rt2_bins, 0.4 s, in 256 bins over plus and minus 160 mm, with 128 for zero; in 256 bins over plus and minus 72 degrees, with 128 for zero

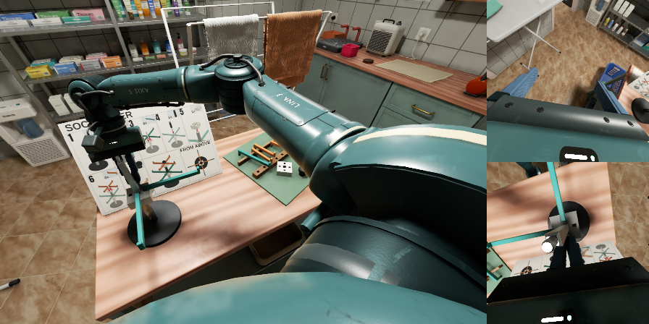R 526 -86 179, -24 8 -97, 31 95 0, 8. L 373 444 328, 76 14 -63, 18 -98 0, 110. Base. Head -43 44. Camera 87 -57 554, 53 -50 -69, -69 -73 0

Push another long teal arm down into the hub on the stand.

0 128 128 112 128 130 128 255 128 128 128 128 128 128 0 128 128 128 128 128
